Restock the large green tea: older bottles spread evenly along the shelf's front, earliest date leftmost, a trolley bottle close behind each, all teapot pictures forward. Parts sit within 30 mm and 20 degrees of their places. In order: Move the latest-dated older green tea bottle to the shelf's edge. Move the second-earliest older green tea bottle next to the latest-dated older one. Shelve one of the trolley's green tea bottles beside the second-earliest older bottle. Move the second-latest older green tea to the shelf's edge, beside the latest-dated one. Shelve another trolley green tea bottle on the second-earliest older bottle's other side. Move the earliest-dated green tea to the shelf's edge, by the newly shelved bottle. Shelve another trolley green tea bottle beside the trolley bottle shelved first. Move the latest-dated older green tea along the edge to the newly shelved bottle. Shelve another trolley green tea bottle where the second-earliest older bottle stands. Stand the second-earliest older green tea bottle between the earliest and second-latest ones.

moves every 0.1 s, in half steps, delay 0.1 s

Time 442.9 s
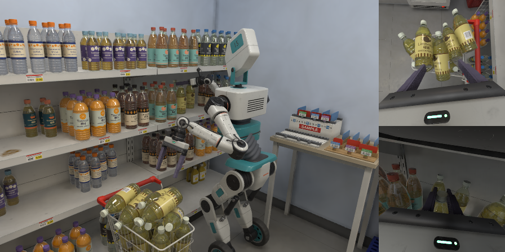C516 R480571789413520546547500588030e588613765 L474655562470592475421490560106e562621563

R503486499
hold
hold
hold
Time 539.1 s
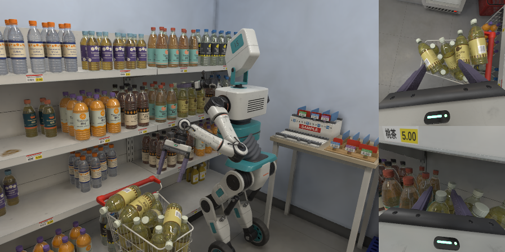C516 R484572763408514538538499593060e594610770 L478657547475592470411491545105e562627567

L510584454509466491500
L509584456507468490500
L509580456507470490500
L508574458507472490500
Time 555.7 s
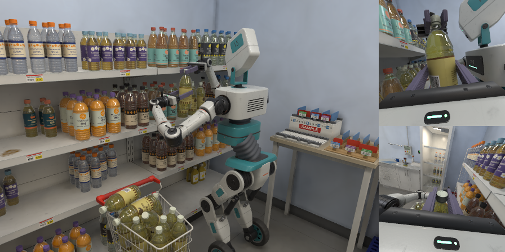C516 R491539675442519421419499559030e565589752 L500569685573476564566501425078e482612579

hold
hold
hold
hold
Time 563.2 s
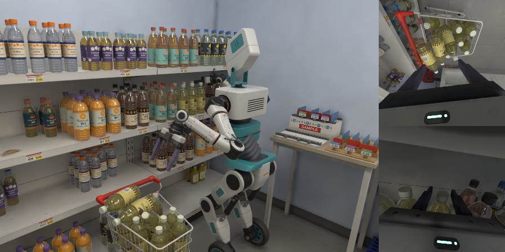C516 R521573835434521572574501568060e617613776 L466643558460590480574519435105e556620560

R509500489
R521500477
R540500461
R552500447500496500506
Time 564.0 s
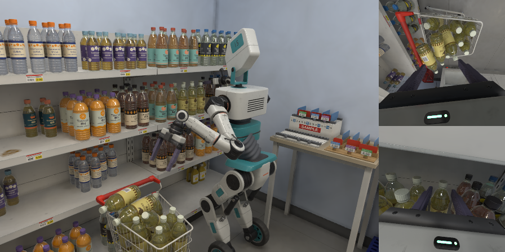C516 R537573819429520568569501572067e633616774 L466643558460590480574519435105e557620560

R516498415500476500500
R481498410501478498500
R453500413
R439500416500498500500
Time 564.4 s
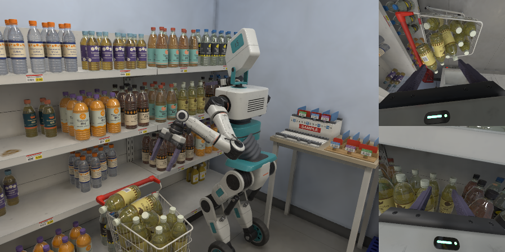C516 R541573801419520555556500583066e643617772 L466643558460590480574519435105e557620560

R431500419498504499500
R432500421498508499500
R437498426500510500500
R443498433500508500500
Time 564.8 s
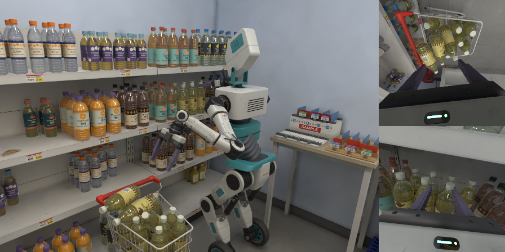C516 R527573783420520557558500581066e620615775 L466643558460590480574519435105e557620560

R460500453500506500500
R478500475
R492500490
R497502497
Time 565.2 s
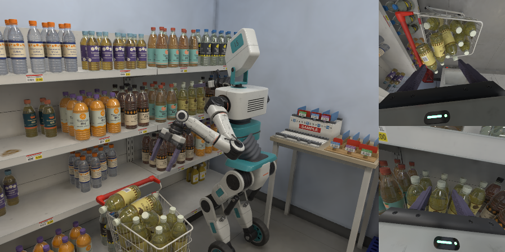C516 R517572772423520561562500578066e602612772 L466643558460590480574519435105e557620560

hold
hold
R491500509
R479500517
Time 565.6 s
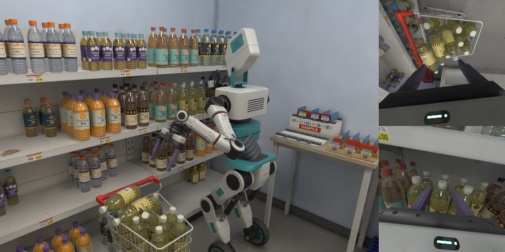C516 R517572772423520561562500579066e602612772 L466643558460590480574519435105e557620560

R466502526
R457500533
R453500536
R456500535500500500460
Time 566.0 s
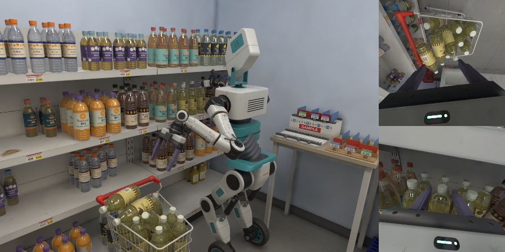C516 R509573778423520561562500578066e601612772 L466643558460590480574519435105e557620560

R466500526499500502460
R480498515501498503460
R492498507
R498500504500500500460
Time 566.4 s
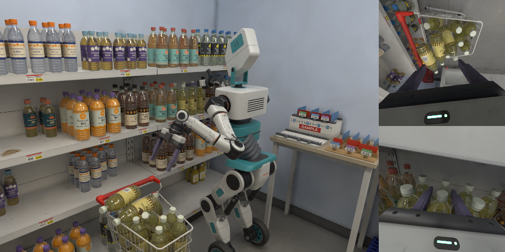C516 R502573783423520560562500579048e599612771 L466643558460590480574519435105e557620560

R500500500500500500463
hold
hold
hold
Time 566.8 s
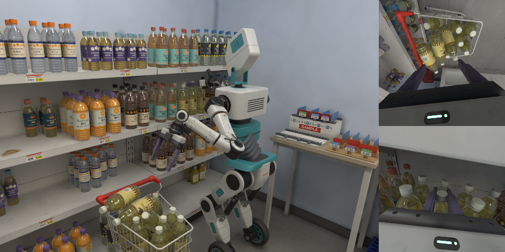C516 R502573783423519560562500579030e600612771 L466643558460590480574519435105e557620560

hold
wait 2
R500496500e500490504
R500486500
R500476500
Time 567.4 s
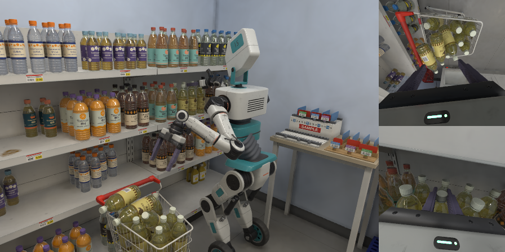C516 R502573783423520560562500579030e600611772 L466643558460590480574519435105e557620560

R501474498
hold
R503490497
hold
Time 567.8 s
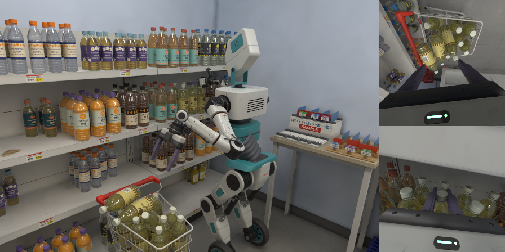C516 R502570783423520560562500579030e599610772 L466643558460590480574519435105e556620560

hold
hold
R503494497
R513494486500494500500
R528494471500488500500
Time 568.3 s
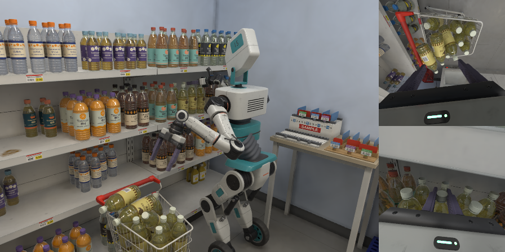C516 R503570783422520560561500579030e599609772 L466643558460590480574519435105e556620560

R551496455501478498500
R568496447499470497500
R580498459499468497500
R586496479500468500500
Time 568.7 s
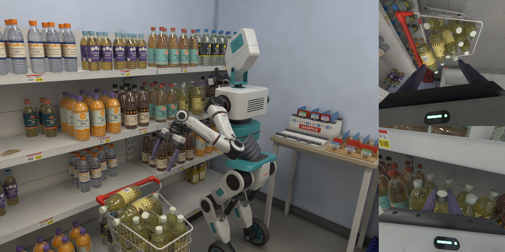C516 R515569773413521544545500589030e608612774 L466643558460590480574519435105e556620560

R588496509500476500500
R587496530500484500500
R580496551502496501500
R572494570502510501500
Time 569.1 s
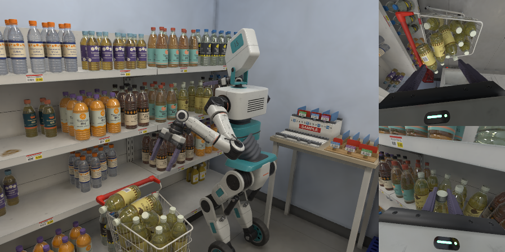C516 R534570776407521529530500595030e634616774 L466643558460590480574519435105e557620560

R555494586500522500500
R541496595500530500500
R524496603500534500500
R509496603500534500500
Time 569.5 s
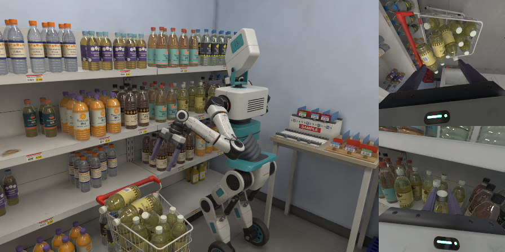C516 R545570796413521545546500589030e647616771 L466643558460590480574519435105e556620560

R488494589499528502500
R471494570500518500500
R463498549500510500500
R464500532
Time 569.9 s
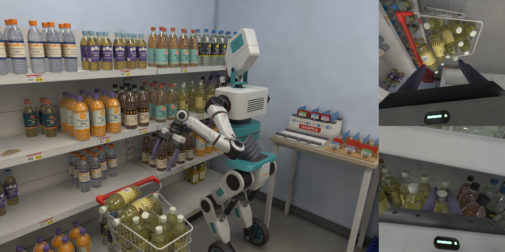C516 R541570814423521560561500579030e641614774 L466643558460590480574519435105e557620560

R476506515
R491508505
R499510497500500500500
R501506498502502501530
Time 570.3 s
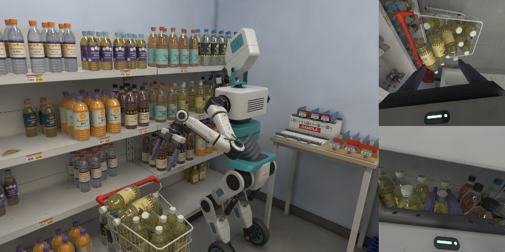C516 R537572818423521560562500579030e637615774 L466643558460590480574519435105e557620560

R499504497
R498504499498500499500
hold
hold
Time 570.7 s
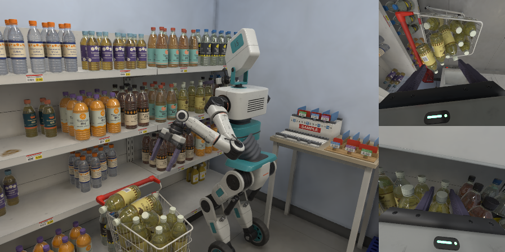C516 R537572818423520561562500578060e637616774 L466643558460590480574519435105e557620560

hold
hold
hold
hold
L487508499496498500494
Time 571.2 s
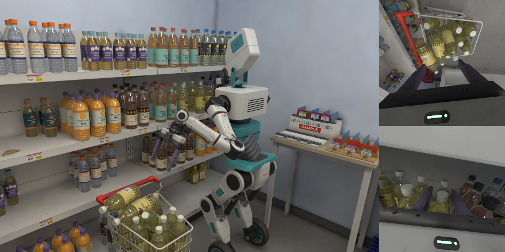C516 R537573818424521561562500578060e637616774 L466643558460590480574519435105e557620560

L470520498491496500500
L448538494487494501500
L429552492480490500500
L419558494477490498500
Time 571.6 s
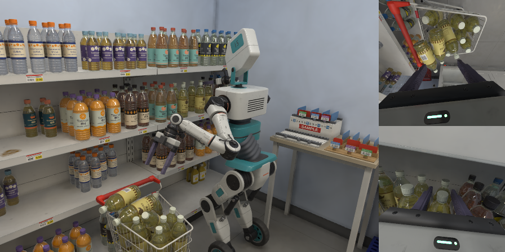C516 R537573818424521561562500578060e637616774 L457649557461588471577513437099e552620559

R500500500 L418558498478490495500e404502494
L419558501483488490500e387500502
L420556503488486483500e377492510
L425550506495486478500e375478514
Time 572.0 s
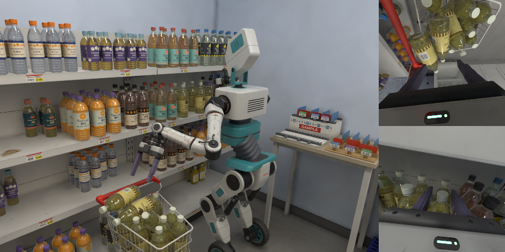C516 R537573818424521561562500578060e637616774 L439663557471585455582499443099e530620558

L433542507504486476500e382458515
L444532508511486474500e396456521
L454524505518488475500
L461516504522488475500
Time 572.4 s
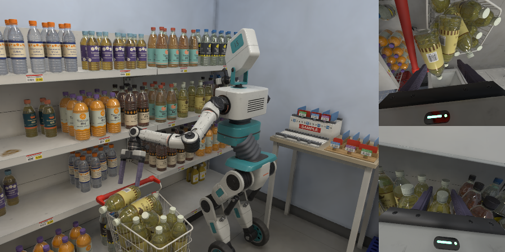C516 R537573818424521561562500578060e637616774 L425671558493590457586484452099e503613562

L468510503524488476500
L475504502520490480500
L481500498516492485500
L489498495510496492500
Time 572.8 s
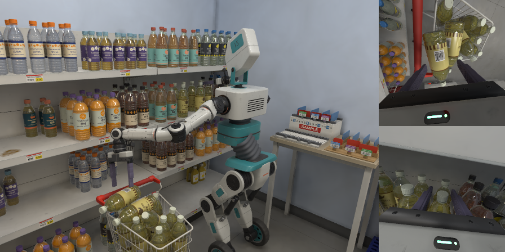C516 R537573818424521561562500578060e637616774 L419674559513595472587476457099e486604570

L495500496503498497500
hold
hold
hold
L500510504500500500496
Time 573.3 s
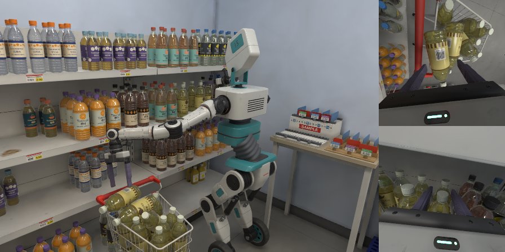C516 R537573818424521561562500578060e637616774 L418673558516596475587475457099e482601573

L499522508
L499530506500502500500
L502536501
L504534495
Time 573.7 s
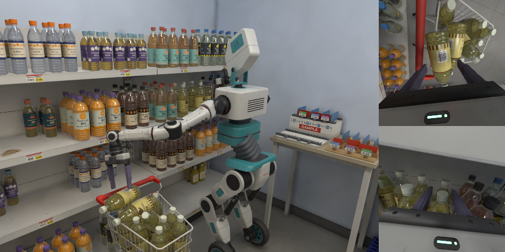C516 R537573818424521561562500578060e637616774 L418677559516595475586474457095e482602574

L502530495
L503530493
L504530491
L504530491
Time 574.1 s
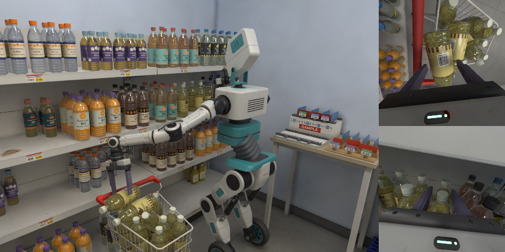C516 R537573818424521561562500578060e637616774 L419685558515596475586474456095e482605575

L503528493
L504528491
L503528493
L502520495
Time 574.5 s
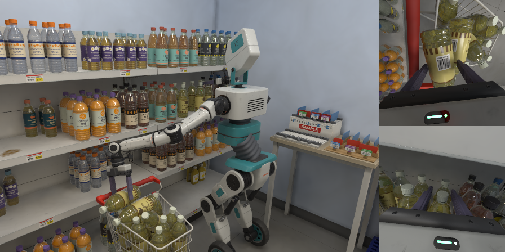C516 R537573818424521561562500578060e637616774 L420691556515595475586474456095e482608577

L502512496
hold
hold
L500500500499500502460
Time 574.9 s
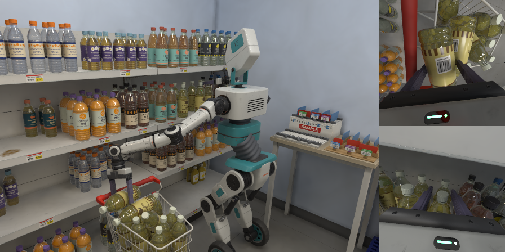C516 R537573818424521561562500578060e637616774 L420694555515596475586475456095e482609577

L500500500500500500460
L500498500500500500460
hold
L503500499498500499460
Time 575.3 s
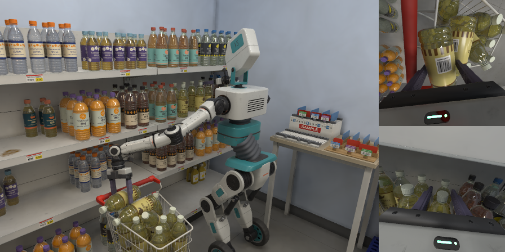C516 R537573818424521561562500578060e637616774 L420694555515596475586475456083e482609577

L503500499498500499490
L503500499498500499490
L503500499501500498490
hold
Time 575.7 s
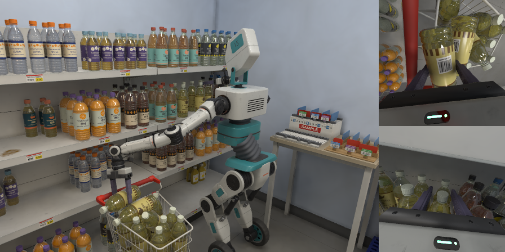C516 R537573818424521561562500578060e637616774 L420694555515595474587475457081e482609577

hold
hold
hold
hold
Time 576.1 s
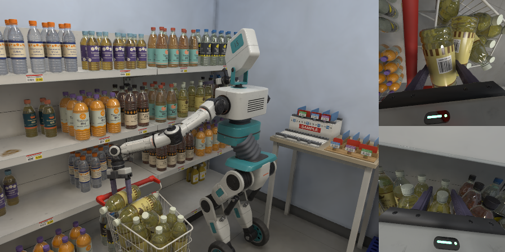C516 R537573818424521561562500578060e637616774 L420694555515595474587475457081e482609577

L503492497e509502495
L506482496
L505468494
L500454496497502501500
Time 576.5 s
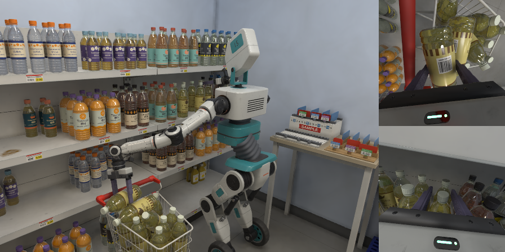C516 R536573818424521561562500578060e637616774 L421693555516595475586474457081e483610576

L502442495
L504442495497500501500
L501438494495500502500
L496436489491500505500
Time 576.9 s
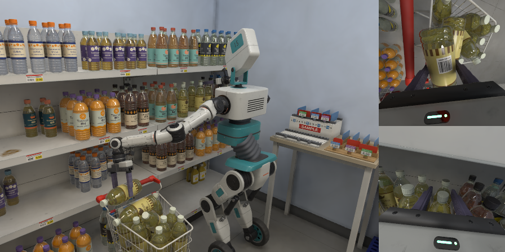C516 R536573818424521561562500578060e637616774 L422683553515595473586474457081e485604571

L492432488489500506500
L495432487489500506500
L492428488489500506500
L493426486489500506500
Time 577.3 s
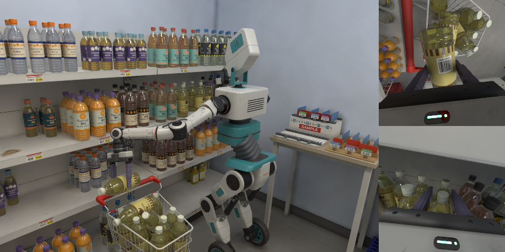C516 R536573818424521561562500578060e637616774 L420669550510593465587475459081e488600567

L491422485489500506500
L492424483487500505500
L491428485486500507500
L494436489489500506500
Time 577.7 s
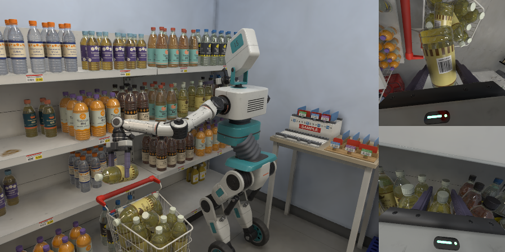C516 R536573818424521561562500578060e637616774 L418653546506590456589475461081e489598566

L496456494
L498478499497500501500
L500490500
hold
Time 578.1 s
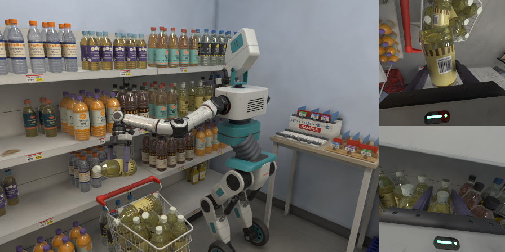C516 R536573818424521561562500578060e637616774 L417647545504588452589475462081e489596565

hold
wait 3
L501490503
hold
hold
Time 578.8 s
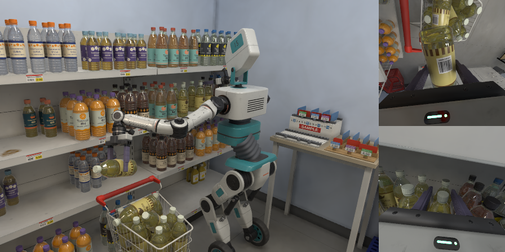C516 R536573818424521561562500578060e637616774 L418647545504588453589475462081e489597565

hold
R508502497 L504500520502494501500
R515502491 L507510538506488501500
R522500486 L511522562512482503500
R529500480 L515532584516474503500
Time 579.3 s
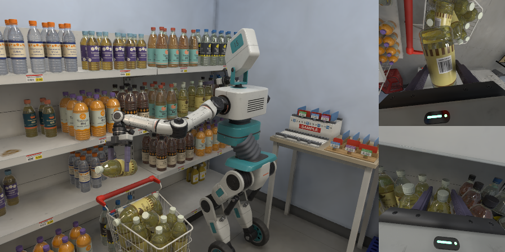C516 R538573817424521561562500578060e639616774 L418648549506589455591477466081e488596566

R538500473 L516538595519470502500
R545502468 L517538600518470504500e490512513
R544502465 L518538600520470505500
R539502463500498500515 L517538600521468503500
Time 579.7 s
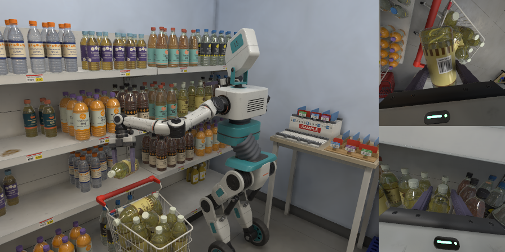C516 R546573811424521561562500578060e646616772 L422658568512594468597482484081e486598568

R524504462498494499500 L519536599519468502500e492498507
R507508459495488498500 L522530598518468499500e493494506
R493510453493484497500 L531520593516468494500e490494508
R481510445494480495500 L537508589514470489500
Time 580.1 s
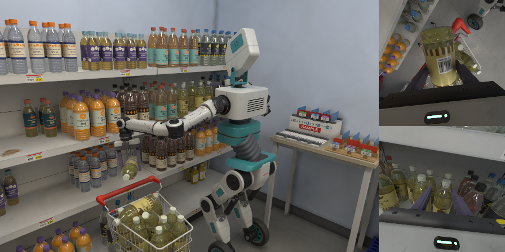C516 R551574802421522557559501581074e652617769 L426668590517597484599484506081e484599570

R474512440494476495500 L543500585513470486500
R474514440491476496500 L546498584512468483500e489492510
R475512443491476496500 L547496585510468483500e487484509
R476510445493478497500 L546494584510468483500e489494510
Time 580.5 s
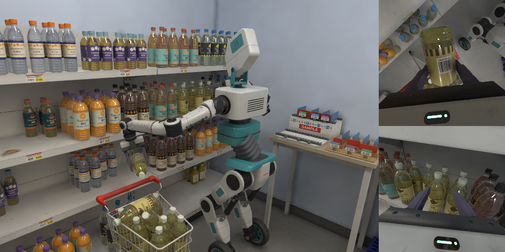C516 R546577789414528542545504589075e651616770 L435670608529596498592473528081e481598573

R476512445493478497500 L547496585510468483500
R474510440493476497500 L545496586510468483500
R475510438493474497500 L546494584511470481500
R477508439495474498500 L547490580509470480500
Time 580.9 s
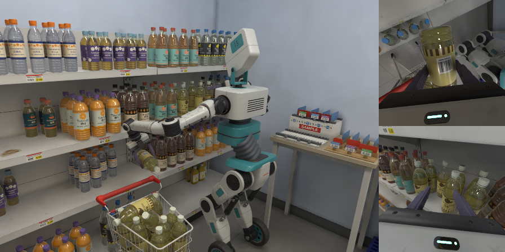C516 R540579776409533525529508596075e647616772 L446671626540591512578459547081e480600575

R481506441494476499500 L550482573505472478500
R482502442496478500500 L553474563503474475500
R483502440499476502500 L556466556500478471500
R484502438498474504500e473518497 L558462552496480470500e502526516
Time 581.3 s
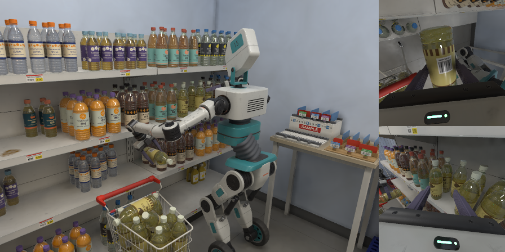C516 R535581762406534506511512599075e642617773 L457669642551583525558446561081e480605577

R485502441497476503500 L558460552496480470500e503526512
R486502443499478502500 L557462550496480470500
R486502439499476502500 L557462548494480469500
R483502435497474503500 L557462550496478470500
